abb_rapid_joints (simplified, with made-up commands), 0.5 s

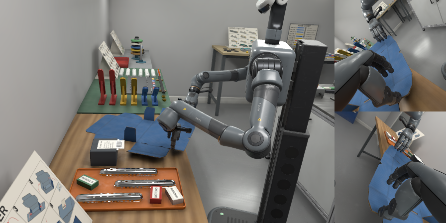R joints -1 58 -22 125 86 -57 -55, 406 -162 61, 6 18 -98, 11 98 19, 56, tips 17 8 123, 27 80 125, 6 80 125, -16 80 121. L joints -5 45 -10 119 86 -75 -64, 415 195 65, 5 -19 -98, -6 98 -19, 49, tips 18 -15 123, 27 -80 125, 6 -80 125, -16 -81 121. Torso joints 703. Base. Camera 173 1364 693, 22 -90 -37, -97 -26 5
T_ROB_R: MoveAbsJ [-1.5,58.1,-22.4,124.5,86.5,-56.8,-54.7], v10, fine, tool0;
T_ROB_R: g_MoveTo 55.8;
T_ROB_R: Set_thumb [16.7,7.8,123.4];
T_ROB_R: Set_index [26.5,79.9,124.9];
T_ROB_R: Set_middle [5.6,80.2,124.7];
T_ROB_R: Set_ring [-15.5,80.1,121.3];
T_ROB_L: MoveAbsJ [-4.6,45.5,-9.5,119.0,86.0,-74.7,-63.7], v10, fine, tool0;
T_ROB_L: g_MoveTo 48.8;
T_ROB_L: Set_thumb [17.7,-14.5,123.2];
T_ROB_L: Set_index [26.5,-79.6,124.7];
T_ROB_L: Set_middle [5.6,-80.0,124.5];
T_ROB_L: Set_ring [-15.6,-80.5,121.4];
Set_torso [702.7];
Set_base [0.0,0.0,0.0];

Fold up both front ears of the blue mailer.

T_ROB_R: MoveAbsJ [5.6,58.5,-29.5,130.3,72.8,-60.9,-38.5], v80, fine, tool0;
T_ROB_R: g_MoveTo 30.1;
T_ROB_R: Set_thumb [19.4,33.8,120.4];
T_ROB_R: Set_index [26.5,80.7,124.9];
T_ROB_R: Set_ring [-15.9,79.9,121.3];
T_ROB_L: MoveAbsJ [0.0,47.6,-16.2,126.1,75.0,-75.9,-50.7], v60, fine, tool0;
T_ROB_L: g_MoveTo 31.4;
T_ROB_L: Set_thumb [19.6,-31.6,121.2];
T_ROB_L: Set_index [26.5,-79.8,124.4];
T_ROB_L: Set_middle [5.6,-80.3,125.0];
T_ROB_L: Set_ring [-15.8,-80.4,121.4];
